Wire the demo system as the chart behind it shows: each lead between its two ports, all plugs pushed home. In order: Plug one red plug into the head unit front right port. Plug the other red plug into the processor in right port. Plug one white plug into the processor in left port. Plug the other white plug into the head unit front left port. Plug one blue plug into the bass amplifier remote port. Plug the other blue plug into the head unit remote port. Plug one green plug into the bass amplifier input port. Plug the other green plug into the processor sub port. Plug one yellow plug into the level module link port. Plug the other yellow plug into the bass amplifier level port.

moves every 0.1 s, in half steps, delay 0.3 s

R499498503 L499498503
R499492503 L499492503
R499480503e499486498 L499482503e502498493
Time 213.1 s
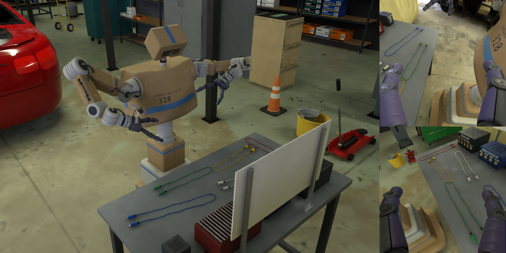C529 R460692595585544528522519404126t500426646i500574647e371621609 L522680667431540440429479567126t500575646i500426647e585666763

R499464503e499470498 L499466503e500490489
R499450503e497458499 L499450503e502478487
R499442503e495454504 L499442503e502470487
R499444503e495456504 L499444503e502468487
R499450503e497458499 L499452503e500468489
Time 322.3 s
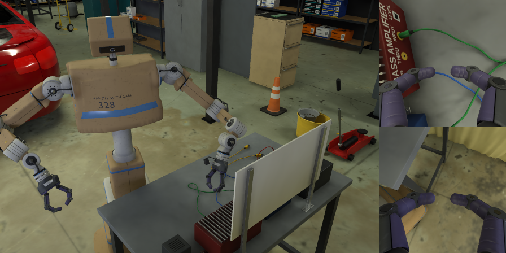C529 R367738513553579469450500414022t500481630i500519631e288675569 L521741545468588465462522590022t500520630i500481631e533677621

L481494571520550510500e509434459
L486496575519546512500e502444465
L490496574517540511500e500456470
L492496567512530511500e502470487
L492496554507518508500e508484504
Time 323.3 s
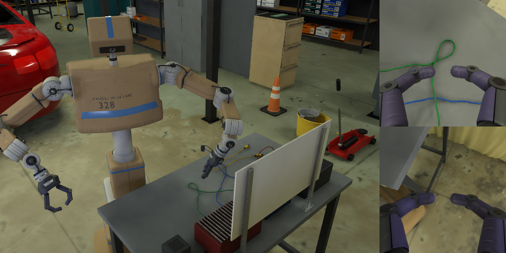C529 R368738513553579469450500414022t500481630i500519631e288675569 L513740573451587510520500598022t500520630i500481631e538658614

hold
hold
L497498503
hold
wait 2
B500502502
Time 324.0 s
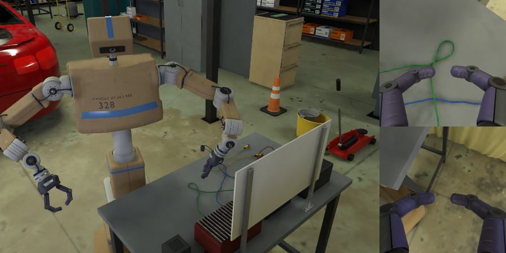C529 R367738513553579469450500414022t500481630i500519631e288675569 L513741573451586510520500598022t500520630i500481631e538658614

B501508505
B502519511
B503530517
B503541523
B504551529
B504559534
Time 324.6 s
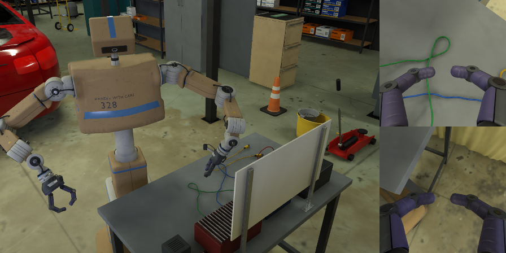C529 R377738513554579471452500412022t500481630i500519631e297675567 L521740578451587509517499599022t500520630i500481631e545658619

B505564537
B505569539
B505570539
B504570540
B504567539
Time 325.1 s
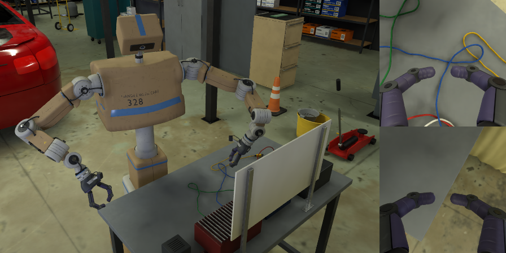C529 R421738520557579477463500407022t500481630i500519631e334675563 L556741601450586503505500600022t500520630i500481631e574658645

B504561535
B505556531
B504546526
B503536521
B502525514
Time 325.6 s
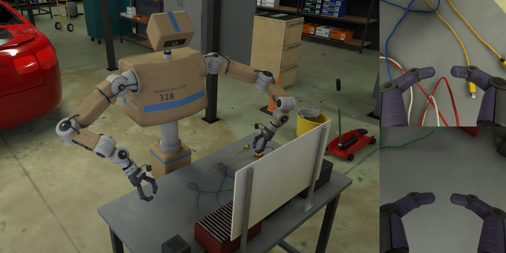C529 R467738533559579485475500403022t500481630i500519631e374675564 L590741631450586496492500600022t500520630i500481631e602658676

B501512507
hold
hold
hold
hold
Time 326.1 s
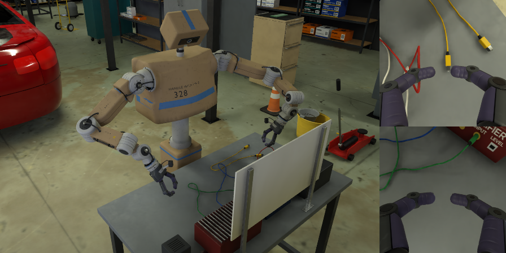C529 R481738538560579487480500402022t500481630i500519631e388675566 L600741641450586494487500599022t500520630i500481631e611658688

hold
hold
hold
L493514505
L490534508e496508495
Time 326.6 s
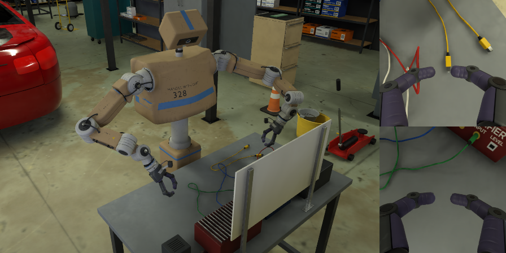C529 R481738538560579488480500402022t500481630i500519631e388675566 L600741641450586494487500599022t500520630i500481631e610658688

L488550513e496510495
L488554513e494514494
L488554513
L487554511
L490548508499500498500
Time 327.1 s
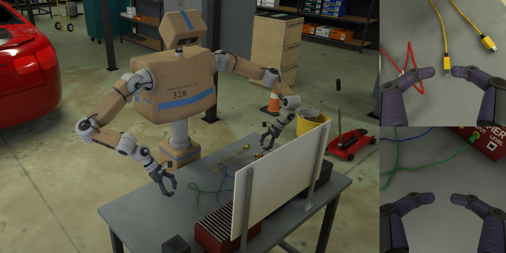C529 R481738538560579488480500402022t500481630i500519631e388675566 L597750643450586494488499599022t500520630i500481631e610661687

L493540505
L497528503
L496518501
L497510503
L499502503
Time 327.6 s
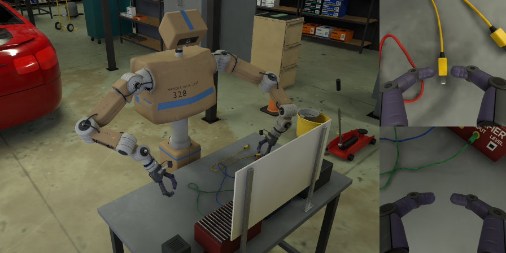C529 R481738538560579488480500402022t500481630i500519631e388675566 L596762644450586494488500599022t500520630i500481631e607667684

hold
hold
hold
Lt500495500i500503500
Lt500494500i500505500
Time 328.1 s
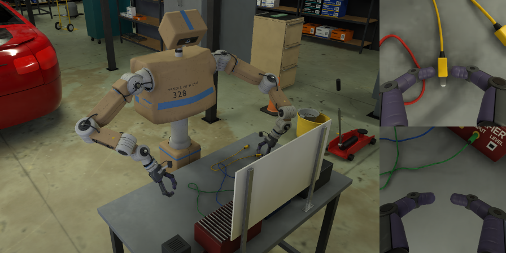C529 R481738538560579488480500402022t500481630i500519631e388675566 L595763644450587494488500599021t500520630i500482631e606668684

hold
Lt500497500i500505500
Lt500501500i500505500
Lt500497497i500508496
Lt500489493i500518489
Lt500485491i500521485
Lt500490495i500515491
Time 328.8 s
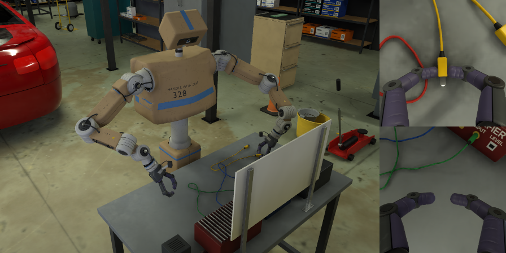C529 R481738538560579488480500402022t500481630i500519631e388675566 L596763644450587494488500599011t500515630i500487631e606668684

L499484503t500493497i500512494
L499466503
L495446498494500500500t500492496
L488434489488502502500
L477432466477506502500i500514492
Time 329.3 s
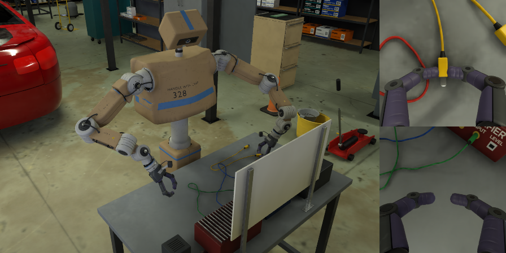C529 R481738538560579488480500402022t500481630i500519631e388675566 L596761644450587494488500599008t500513629i500488630e607666686

R501496504 L461440439469510503500t500490494i500517490
R517494511499500498500 L450452420461510503500t500488493i500519488
R537490521499500496500 L445466411455512505500t500486492i500521486
R564484537497500491500 L444476409453512504500t500485490i500523483
R588478551495500485500 L444482409451512505500t500483489i500526481e490526489
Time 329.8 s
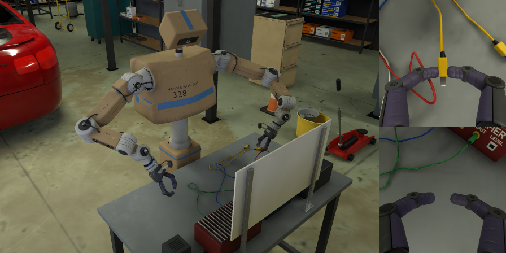C529 R481738538560579487480500402022t500481630i500519631e388676566 L590746634449584481493517598008t500513629i500488630e610662694

R605474562498498482500 L444486409449512505500e486530484
R611472562502498480500 L447488411448512504500
R613472562510498486500 L444490409450512503500
R616472563518498491500 L443490406448512504500
R612474558526496501500 L446490407451510505500
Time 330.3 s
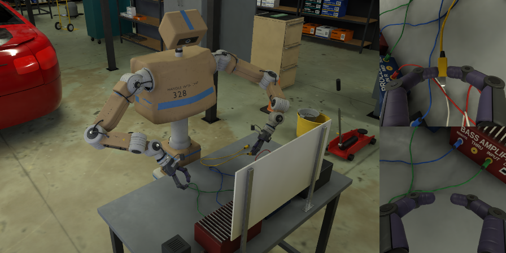C529 R502733549568572487480500402022t500481630i500519631e401688568 L576741610443569455501555583008t500513630i500488631e607669691

R611476556534496507500e652514484 L445488405452510502500
R602482549536498511500e664522520 L446488409456510503500
R591490548534500511500e657520546 L448490414460508501500
R574502542525500510500e618506541 L455492427468506501500
R554514527513500506500 L463492445477504500500
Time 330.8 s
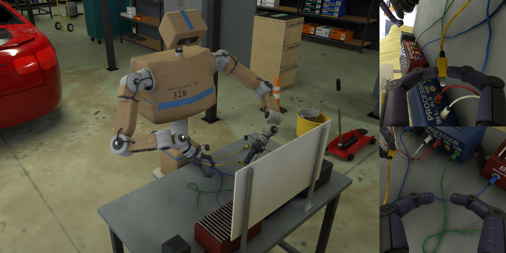C529 R532728564570571503482521404022t500481630i500519631e435696567 L562738585435544438507585553008t500513630i500488631e598679677

R528516513503500503500 L476494468487502500500t500484489i500526481
R508506506 L487496488t500486490i500524483
Lt500489493i500519488
Lt500493496i500513493
R498498501
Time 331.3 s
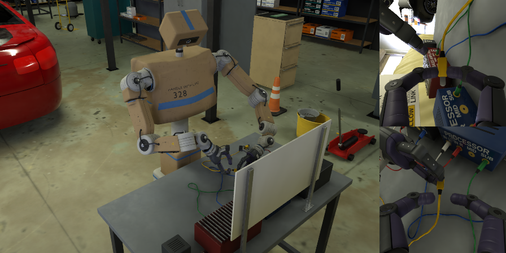C529 R546730571565574514481534408022t500481630i500519631e452697573 L553736570431529434507594534008t500513630i500488631e589683666

hold
L499498503i500513492
L501498502
hold
hold
hold
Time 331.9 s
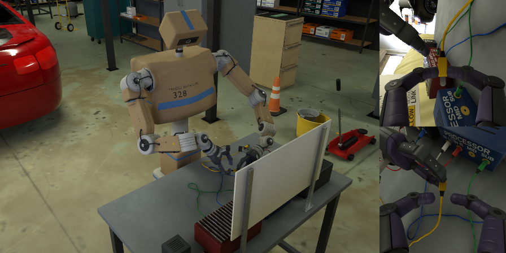C529 R547730571566574514481534408022t500481630i500519631e452697573 L553736570431529433507594534008t500513630i500488631e589683666

R510510503499500498500
R519522506
R524526508501500497500
R522522507
R517518505499502498500
R512512504
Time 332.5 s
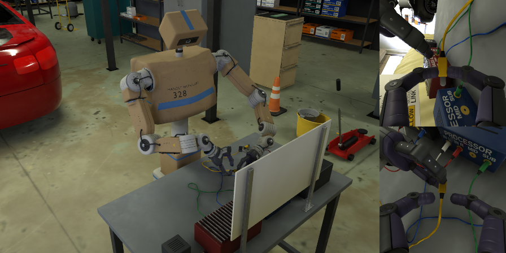C529 R549733571566574514481534408022t500481630i500519631e453698575 L553736570431529433507594534008t500513630i500488631e589683666

R505506502
hold
L498496501
hold
hold
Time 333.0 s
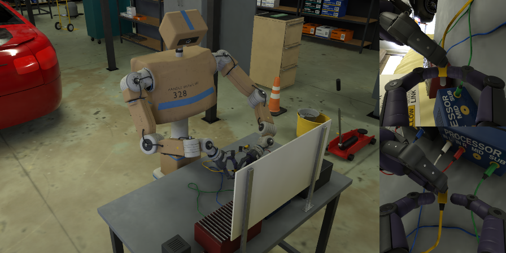C529 R553738572567573513481535408022t500481630i500519631e454698576 L553736570431529433507594534008t500513630i500488631e589683666

hold
R499496503
R499494504
hold
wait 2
Rt500505500i500495500
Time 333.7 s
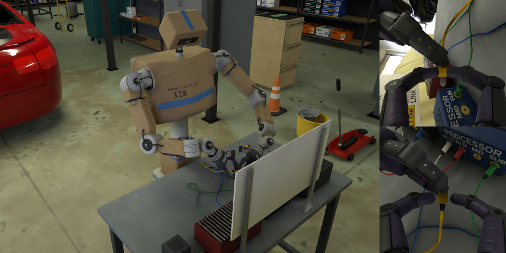C529 R553737572567573513481535408022t500481630i500519631e454698577 L554736570431529433507594534008t500513630i500488631e589682666

hold
Rt500505500i500495500
Rt500503500i500495500
Rt500502500i500500499
Rt500500501i500501499
Rt500504497i500489494
Rt500510492i500479487
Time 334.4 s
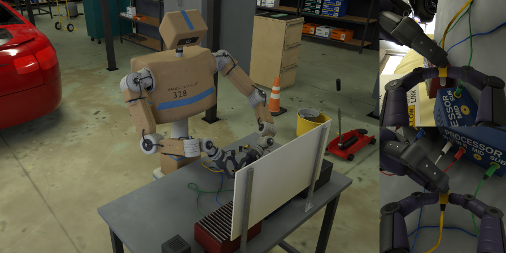C529 R553737572567573513481535408012t500487630i500515631e454698577 L554736570431529433507594534008t500513630i500488631e589682666

Rt500515488i500473481
Rt500514490i500475483 Lt500492495i500515491
Rt500515490 Lt500490494i500517489
Lt500488493i500519488
Ri500475482 Lt500487491i500522485
Lt500485490i500524483
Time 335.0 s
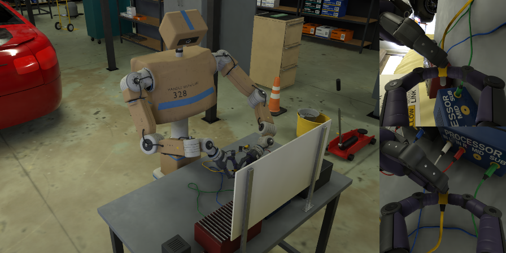C529 R554737572567573513480535408008t500488629i500513630e455698577 L554736570431529433507594534008t500513629i500488631e589682666

Lt500484489i500526481
Lt500491495i500515492
L496496501t500501500i500501500
Lt500502500i500498500
L499496503t500504500i500496500
R489498493 L507494513t500506501i500493500
R473500478 L522486526t500506500i500493499
R456500459498502501500 L536482542504492505500t500503500i500496500
R437500442496508501500 L545482554513482512500i500499500
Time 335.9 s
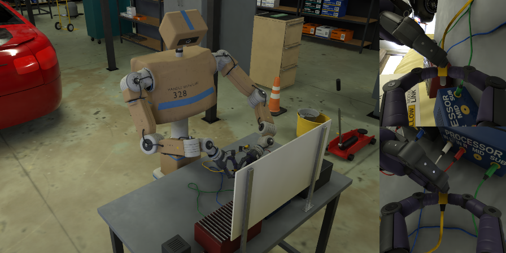C529 R553737572567573513481535408008t500488629i500512630e454699576 L554736571432529433507594534016t500517630i500484631e590682667

R421502428495512504500 L548486564519470519500t500499500
R411504417493516505500 L547488566523464524500
R406504410491520505500 L544494563526462527500e516504594
R406506408489522506500 L540496558526460527500e512498583
R403506407490522508500 L538500554526460527500
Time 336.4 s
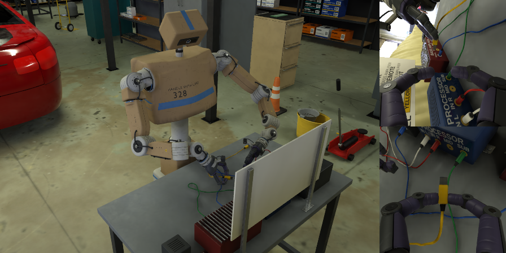C529 R537738556566575505473531409008t500488629i500512630e441699572 L566733584442531425489589545022t500520630i500481631e598684688

R406504410490522508500 L536500553526460527500
R406504410490524508500 L533502552526460527500
R406504410488524508500 L533502552528460526500
R404504409488524508500 L533502552528460526500
R406504410487524507500 L533500552528460524500
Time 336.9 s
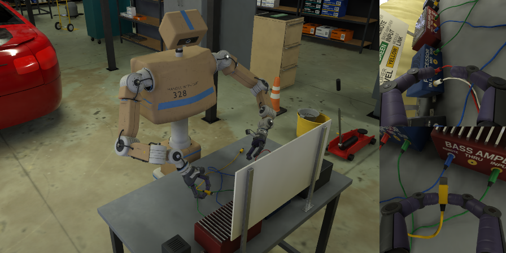C529 R513740532561578486454521414008t500488629i500512630e424697568 L577733598462540416452569554022t500519630i500481631e600682708

R408504409489524506500 L533502552526460525500
R407506412490524508500e458478489 L533502552526458525500
R408508409490522508500 L535504551528458526500
R408512409489522506500 L535504551528460526500
R416520413489520506500 L538502554528460526500
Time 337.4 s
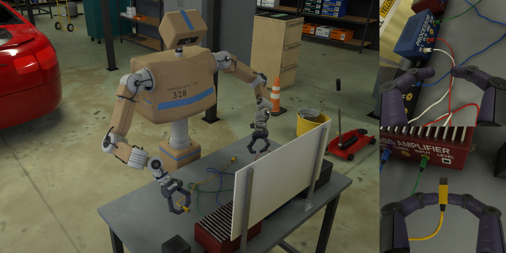C529 R488742507551580467436510424008t500488629i500512630e411693566 L586735611482554418421541545022t500519630i500481631e600677721

R428534422491518505500t500515490i500474481 L540504558528460526500
R453544440493512505500 L539504556526462525500
R481548464495508504500 L538504554525464523500
R499536485 L535504549521470518500
R504518499 L529502539515478514500
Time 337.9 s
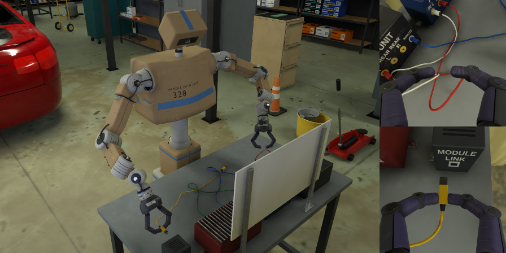C529 R469750486541579455424502435008t500488629i500512630e409689564 L597737625495571429403512520022t500519630i500481631e602669727

L518500527510486509500
R501498504 L507498514
hold
hold
L498498501
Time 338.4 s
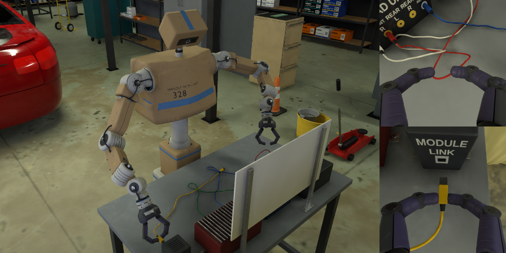C529 R469755484540579453423500436008t500488629i500512630e411690564 L603738633498578438400500503022t500519630i500481631e603664730

hold
hold
R501496502
hold
R501498502
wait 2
R499496503
hold
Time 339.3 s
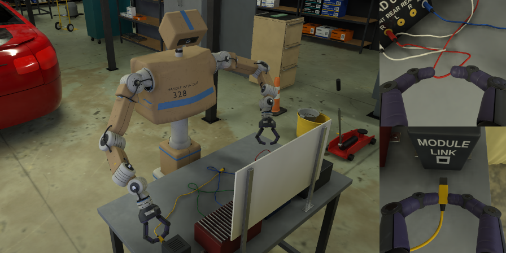C529 R469755484540579453423500436008t500488629i500512630e412690564 L603738633498578438400500503022t500519630i500481631e603664730

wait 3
R511496490
R522496477498502501500
R522498477
R514496485
R506496494
hold
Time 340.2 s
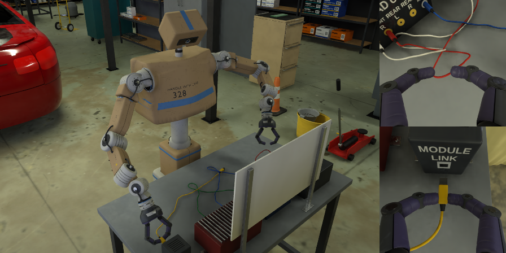C529 R472755481539579452423500436008t500488629i500512630e417690561 L603738633498578438400500503022t500519630i500481631e603664729

hold
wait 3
R497498503t500514491i500474480
R496498501
hold
hold
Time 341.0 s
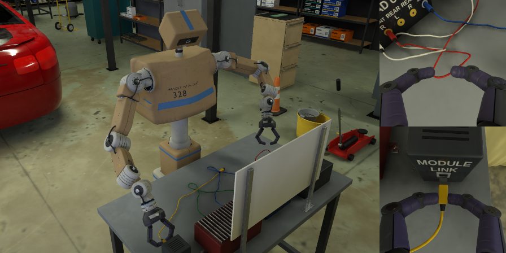C529 R474755479539579452423500437008t500488629i500512630e418689561 L603738633498578438400500503022t500519630i500481631e603664730

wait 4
R501496502502498499500
R503496501
R504496499
R503498497
R502498495
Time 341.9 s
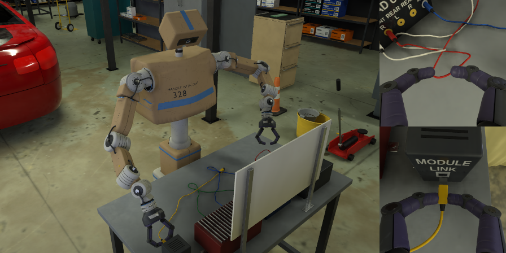C529 R473755479540579453423500436008t500488630i500512630e419689560 L603738633498578438400500503022t500519630i500481631e603664730

R505496496
R504496499
R502496499
hold
hold
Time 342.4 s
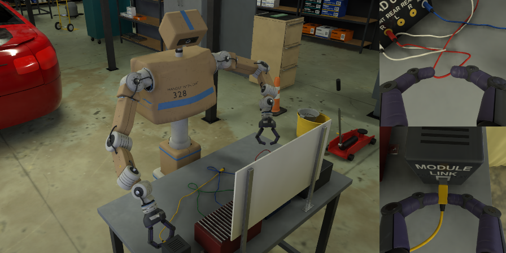C529 R475755478539579453423500436008t500488630i500512630e421688559 L603738633498578438400500503022t500519630i500481631e603664730

R505496496
R508494493
R511492490
R511492488
R512490487
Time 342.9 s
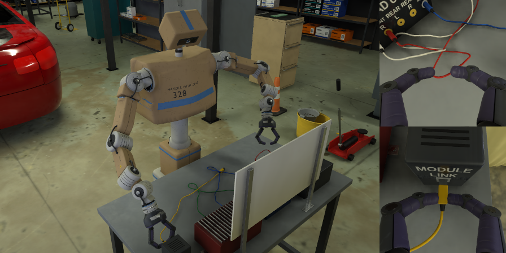C529 R475755477539579453423500436008t500488629i500512630e422687558 L603738633498578438400500503022t500519630i500481631e603664729

R515490484
R514490485
hold
R502492499
R498496505
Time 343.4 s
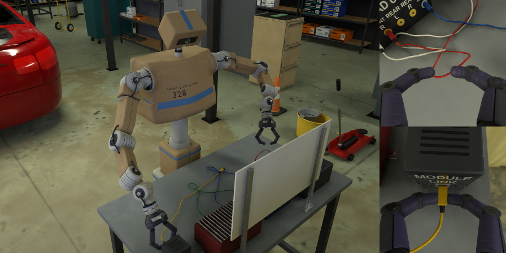C529 R476755475539580454423500436008t500487629i500512629e425686557 L603738633498578438400500503022t500519630i500481631e603664729

R496496508
hold
hold
hold
R499496504t500511494i500480486 L475500496
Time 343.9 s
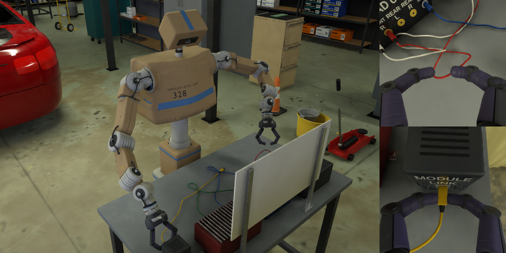C529 R476755475540579453423500436008t500487630i500512630e423687558 L603738633498578438400500503022t500519630i500481631e603664729

Rt500504498i500492496 L450502486500502500500
Rt500499500i500501500 L422504477502512499500
R496492506t500497500i500503500 L402506469506522498500e500542453
R491476512t500495500i500505500 L390508465508532497500e501546436
R487458522500498500500t500494500i500506500 L389508461508538497500e500548422
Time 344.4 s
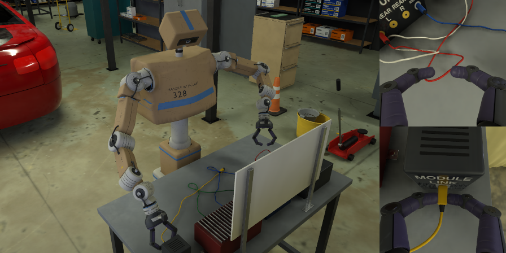C529 R476755476540579453423500436009t500486630i500512630e423687558 L594739630497579438400500506022t500519630i500481631e603668727

R488448551500490500500t500496500i500504500e442502516 L390508465509542497500
R492446579500480500500t500499500 L390510465509544497500
R499456600500470500500 L392512466509544497500
R507468610500462500500 L394520465509542497500
R512478612502458499500 L406530468508536497500
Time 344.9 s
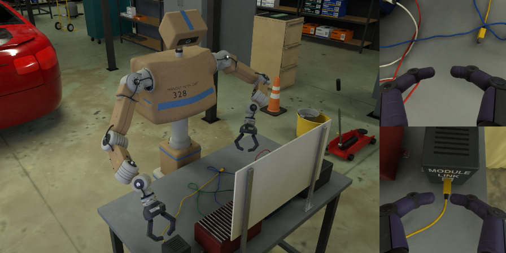C529 R474745485542579455428500431022t500480630i500518630e411688562 L566742621480583448408502538022t500519630i500481631e602679708

R512484612502458499500 L420538471506530498500
R515486614502458499500 L451544481504520499500
R516488617502458499500 L476544492504512499500
R516488611502462499500 L494528500
R514490599502468499500
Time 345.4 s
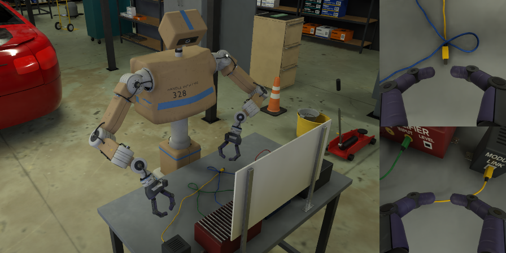C529 R477740513555579472455499411021t500481630i500519630e398688569 L543751613468587461423501564022t500519630i500481631e594688687

R511490579502474499500 L501500504498500501500
R507492557502482499500
R504496535 L501498502
hold
hold
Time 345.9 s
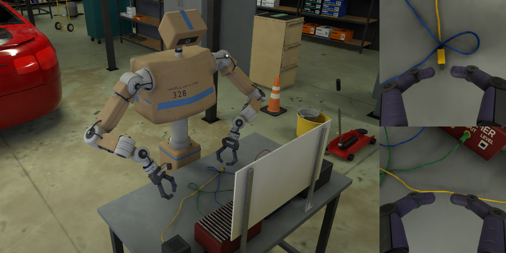C529 R481738536560579486479499402021t500481630i500519630e393688573 L542755613467587462425500566022t500519630i500481631e592690687

R501496502
L498498501
L493508492500496500500
L486520484500494500500
L486528484500494500500
L490530491500496500500
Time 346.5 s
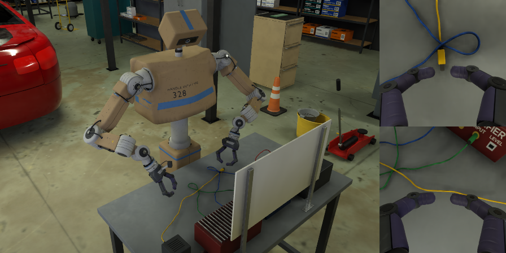C529 R481738537560579488480500402021t500481630i500519630e393688574 L542755612468587462424500565022t500519630i500481631e592690686

L495526498
L498520501
hold
hold
hold
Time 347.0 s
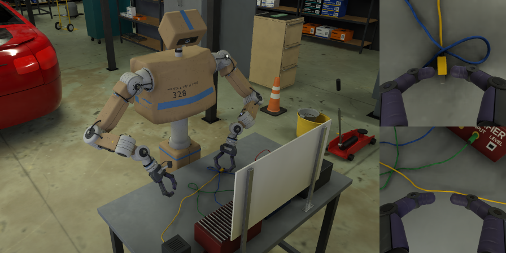C529 R481738537560579488480500402021t500481630i500519630e393688574 L540763609469587462422500563022t500519630i500481631e587694684

L501500502t500496500i500505500
hold
L499500503t500496500
L499498504t500497500i500505500
L499484504
L501468502t500500501i500500501e514486493
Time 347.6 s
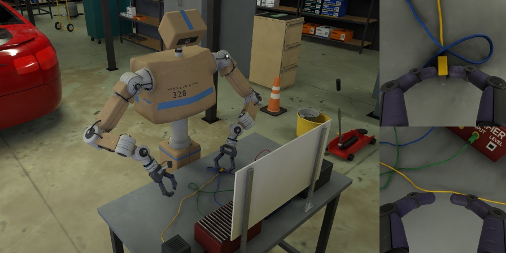C529 R481738537560579488480500402021t500481630i500519630e393688574 L540763609469587461422500563013t500515630i500485630e587694685

L501450496496504499500t500496497i500509495
L501440491490512497500t500490493i500517489
L500438477481522494500t500493495i500512492
L499446460474530492500t500493495i500513492
L500456445469536492500t500495497i500510494
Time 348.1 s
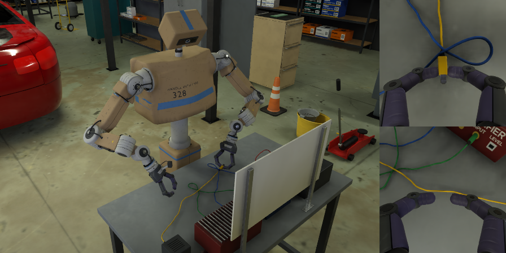C529 R481738537560579488480500402021t500481630i500519630e393688573 L540754608468586460424503565008t500514629i500488630e590691683

R503496503 L500466441469538490500
R521492512502500499500 L499472439467540491500
R545486520508500499500 L499476439467540491500t500493497i500512494
R571478528520500497500 L499482439464540489500
R588474532533500492500e574494444 L500484441464538489500t500491496i500514492
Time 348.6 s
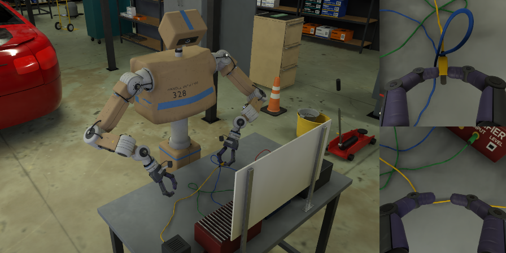C529 R482738538560579488480501402021t500481630i500519630e394688573 L539744594461577450449527581008t500514629i500489630e592687678

R596472536545498490500e575480437 L499484439464540489500t500492496i500513493
R593474535549500489500e578478445 L501484438467540491500t500490495i500516491
R596474536551500488500e585486459 L500486434466540489500t500493496i500512493
R594478539549500489500e592496473 L500486434467538491500
R592484537543500491500 L499486437469534490500t500492496i500513492
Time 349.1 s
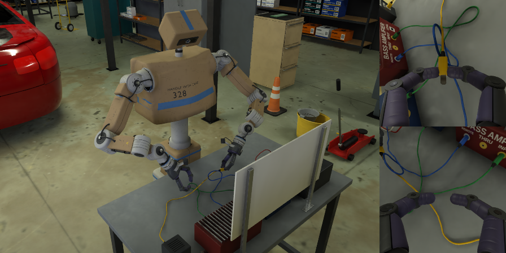C529 R504732546565575512481531407021t500481630i500519630e412687561 L539740577448565445482555582008t500513629i500489630e590684668

R586490537538500493500 L499486439473530490500t500493497i500512493
R568502531523500494500 L499486449478524493500t500492496i500513492
R549512525511500496500 L499488462485518495500t500493496i500512493
R525510517 L500492483492508496500
R510502509
